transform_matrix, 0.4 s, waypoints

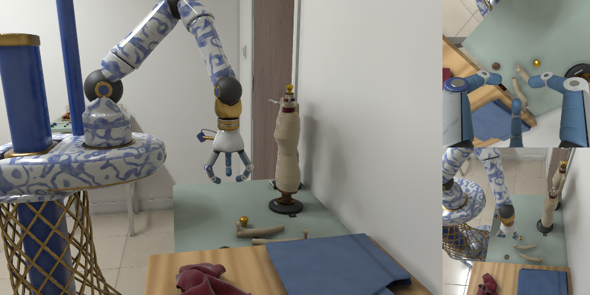R 408 -168 179, 0 1 -100, 93 38 0, 47, tips 0 -35 137, 26 15 133, -26 15 133. Base. Camera 260 -1120 533, 13 96 -26, 99 -14 -2
matrix: -0.380 0.925 -0.001 0.408 0.925 0.380 0.012 -0.168 0.011 0.003 -1.000 0.179; gripper: 0.047; thumb: 0.000 -0.035 0.137; index: 0.026 0.015 0.133; middle: -0.026 0.015 0.133
base: 0.000 0.000 0.000

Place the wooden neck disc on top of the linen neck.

matrix: -0.485 0.875 0.000 0.387 0.875 0.485 0.003 -0.236 0.003 0.002 -1.000 0.077; gripper: 0.042; thumb: 0.000 -0.030 0.132; index: 0.023 0.013 0.132; middle: -0.024 0.014 0.132
